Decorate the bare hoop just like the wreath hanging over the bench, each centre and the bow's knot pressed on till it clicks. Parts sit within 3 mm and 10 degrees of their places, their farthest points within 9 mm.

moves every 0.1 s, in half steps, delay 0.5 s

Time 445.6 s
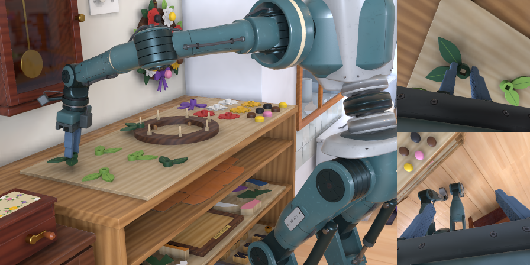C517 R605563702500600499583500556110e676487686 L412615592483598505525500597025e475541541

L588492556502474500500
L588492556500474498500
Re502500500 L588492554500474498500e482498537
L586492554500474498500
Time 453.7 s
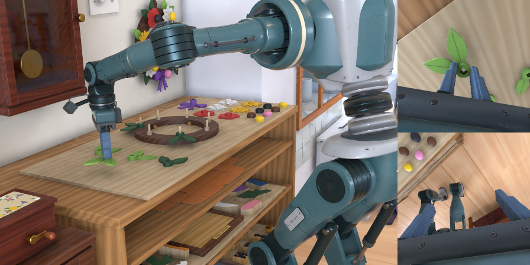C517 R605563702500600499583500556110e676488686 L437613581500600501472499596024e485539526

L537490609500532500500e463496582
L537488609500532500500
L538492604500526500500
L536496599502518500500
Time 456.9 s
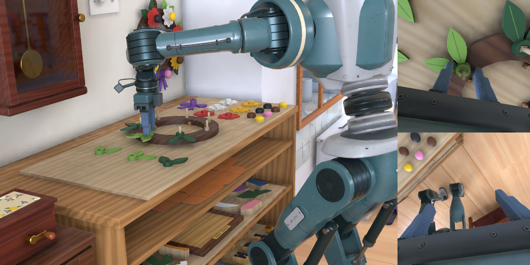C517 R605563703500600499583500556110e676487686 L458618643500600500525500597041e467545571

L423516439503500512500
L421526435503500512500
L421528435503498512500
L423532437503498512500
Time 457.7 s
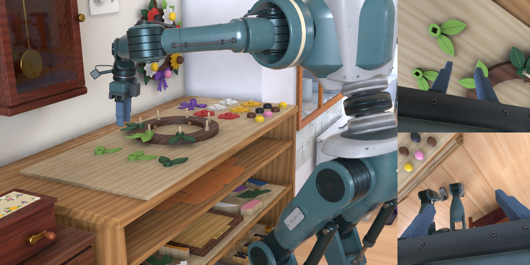C517 R605563702500600499583500556110e676487686 L439607628490599503525499597041e469541556

hold
hold
L500498502
hold
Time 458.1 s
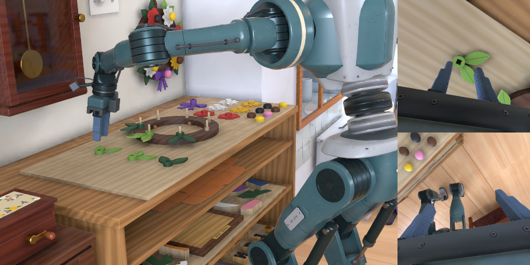C517 R605563702500600499583500556110e676487686 L425614616484599505525499597041e471542551

hold
L500516500
L500530502
L500534500
L500526500
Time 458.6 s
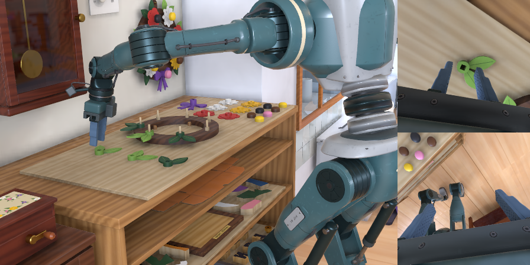C517 R605563702500600499583500556110e676487686 L423616615483598505525499597041e471542551

L500514500
hold
hold
L502500500500500500460
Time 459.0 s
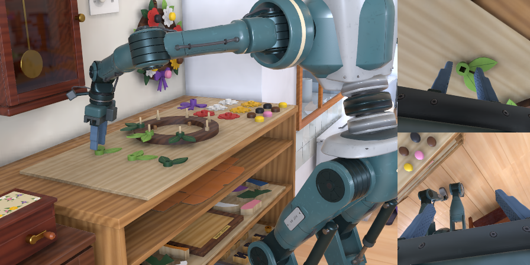C517 R605563702500600499583500556110e676487686 L423620615483598505525499597041e471543552

hold
hold
hold
hold
hold
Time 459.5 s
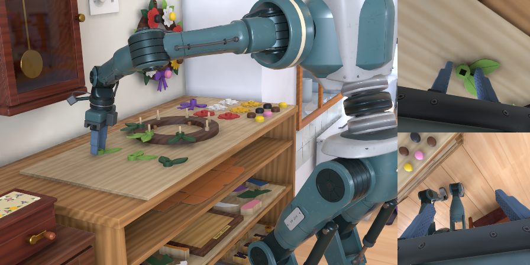C517 R605563702500600499583500556110e676487686 L423623615483598505524499597041e470544553

hold
hold
L500484500
L502464506
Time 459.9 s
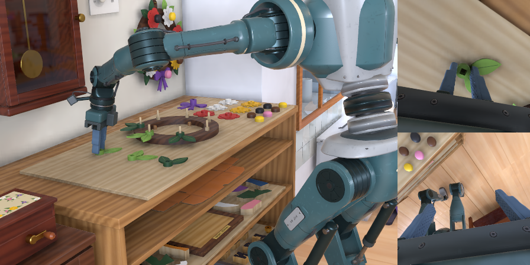C517 R605563703500600499583500556110e676487686 L423623615483598505524499597025e470544552

L513448527500494500500
L524442551500488500500e489482524
L535454571498480500500e486486547
L539470578500470500500
L541484576500464500500
L539486572500464500500
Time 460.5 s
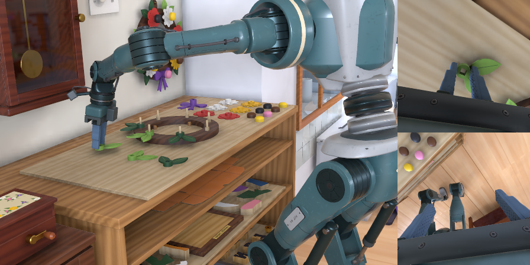C517 R605563702500600499583500556110e676487686 L424618616483598505524499597025e471543552

L539488572500464500500
L539490572500464500500
L537490572500464500500
L537490572502464500500
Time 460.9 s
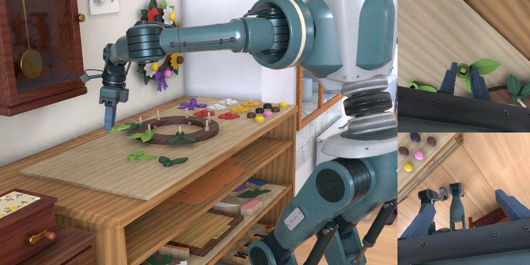C517 R605563703500600499583500556110e676487686 L432609631483598501507500600025e468541560

L539490572502464500500
L539490570500464500500
L539490572500464500500
L539490574502462500500
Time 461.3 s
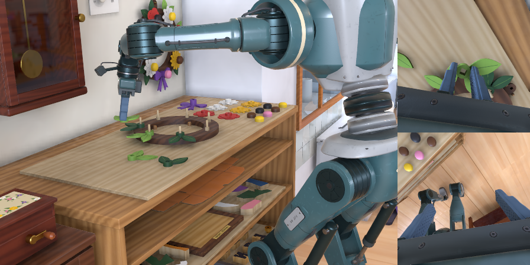C517 R605563703500600499583500556110e676487686 L440607646483598496480500598025e466541574

L541490576502464500500
L541492578500466500500
L543500580500474500500
L541508576500482500500
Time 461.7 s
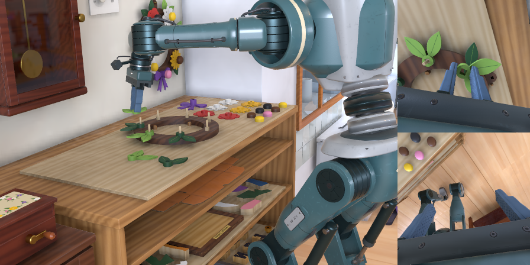C517 R605563702500600499583500556110e676487686 L448604661485598492455500589025e467541590

L528518553
L513524525
L502520506
hold
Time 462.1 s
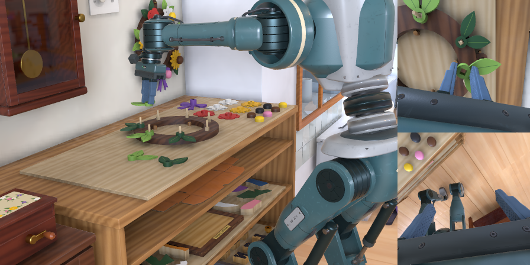C517 R605563702500600499583500556110e676487686 L457602678487599488433500575025e473541608

L500500500500500500500
hold
hold
L498504500500498500500
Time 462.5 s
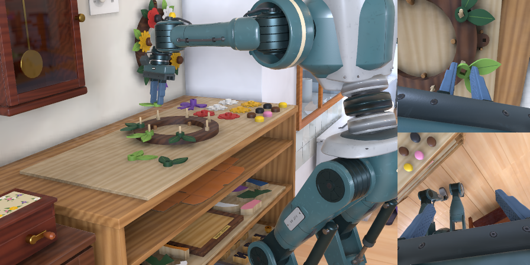C517 R605563703500600499583500556110e676487686 L462606687488599488429500571025e480544620

L498512500
L500528500
L500542500
L500548500
L500542500
L500524500
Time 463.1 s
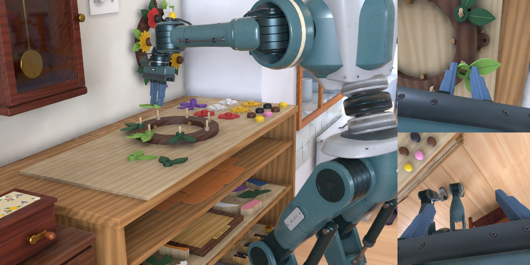C517 R605563702500600499583500556110e676487686 L461607687488599488429500570025e480544620

L500510500
hold
hold
L500500500500500500510
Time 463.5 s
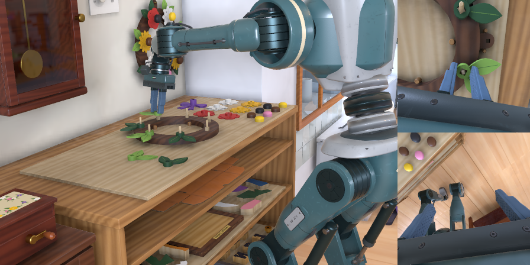C517 R605563703500600499583500556110e676487686 L461615687488599488429500570025e481548621

L500500500500500500507
hold
hold
L498490500500500500507
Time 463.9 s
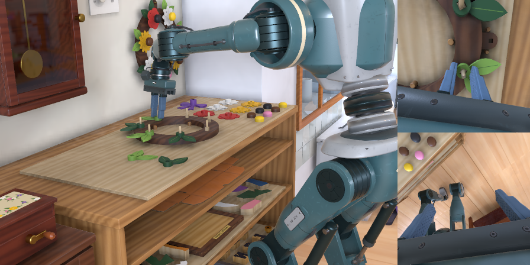C517 R605563702500600499583500556110e676487686 L461618687488599488429500570025e481550622

L498470500
L506444502
L518418505502500500500e490454492
L541420512504500498500
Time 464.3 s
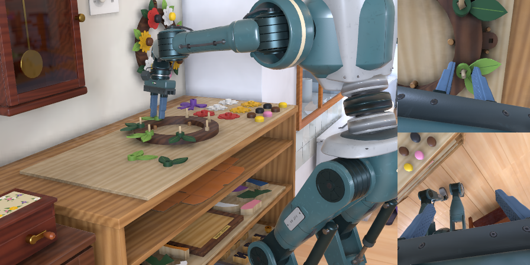C517 R605563702500600499583500556110e676487686 L462618687488599488429500570032e481550622

L567446521504500496500
L587480528504500494500
L601508532506500492500
L607526531508500492500
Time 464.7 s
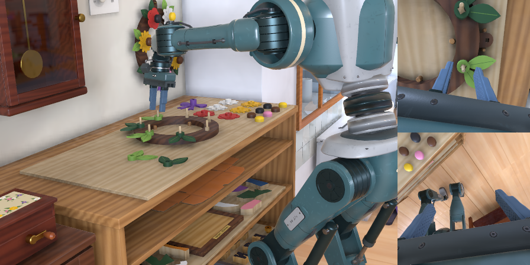C517 R605563703500600499583500556110e676487686 L462610688488599488429500570039e480547621

L608532533508500492500
L608532533506498492500
L608532533508498494500
L605532532508500494500
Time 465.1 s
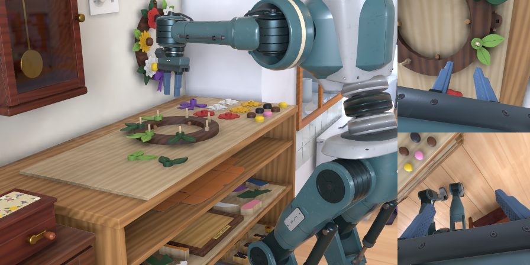C517 R605563703500600499583500556110e676488685 L477600692491599491429499570039e481540622

L603534532506500494500
L589536526
L559534518
L530524509
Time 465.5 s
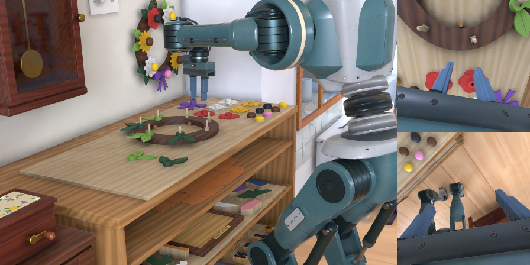C517 R605563703500600499583500556110e676488685 L500607699496600496428500570039e485544627

hold
hold
L498500500
hold
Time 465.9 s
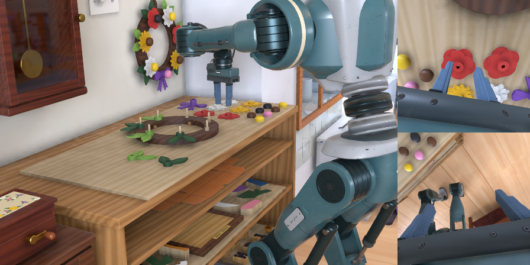C517 R605563703500600499583500556110e676488685 L520614705499600500428500570039e494549635

hold
L500516500
L502530498500502498500
L502534498
L500526500
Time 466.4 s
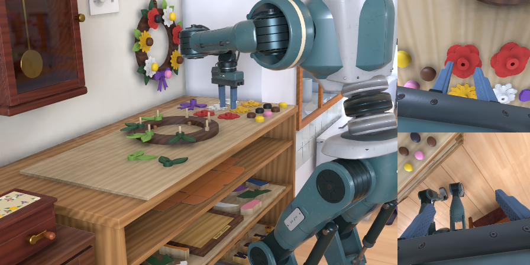C517 R605563703500600499583500556110e676488685 L522616706499600500428500569039e496551637

L500514500
hold
hold
L500500500500500500462
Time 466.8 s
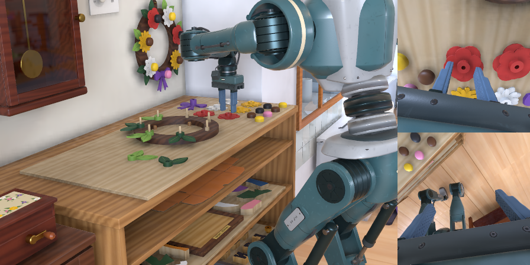C517 R605563703500600499583500556110e676488685 L523620706500600500429501570039e496553637

hold
hold
hold
hold
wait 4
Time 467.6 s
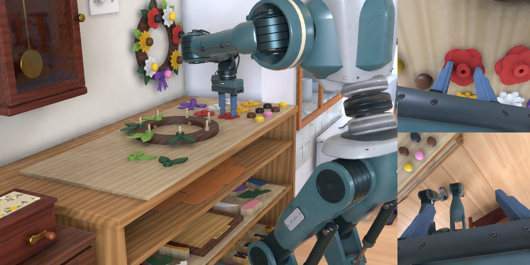C517 R605563703500600499583500556110e676488685 L523623706500600500429500570039e497554637

hold
L500480500
L496458498
L473436487
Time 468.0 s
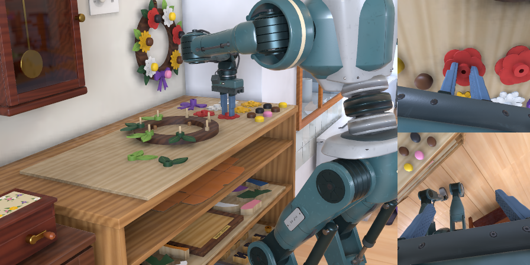C517 R605563703500600499583500556110e676488685 L523623706500600500429500570022e497554637

L449428474500502500500
L424444461500506500500
L410470450500508500500
L402486446500508500500
